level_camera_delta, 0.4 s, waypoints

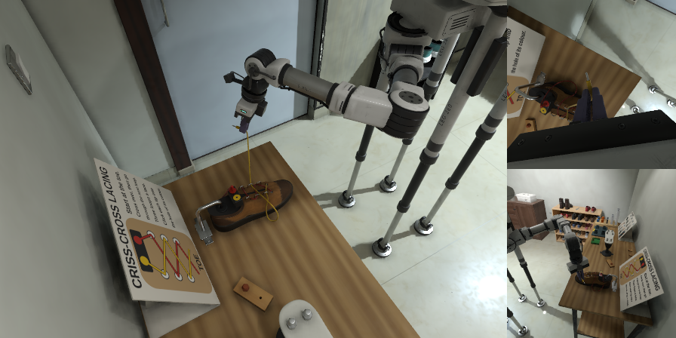R -70 730 749, -26 96 -2, 37 12 92, 6. Camera 1734, -4 78 63, 100 6 0

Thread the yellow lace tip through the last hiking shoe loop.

R512405532509455518494
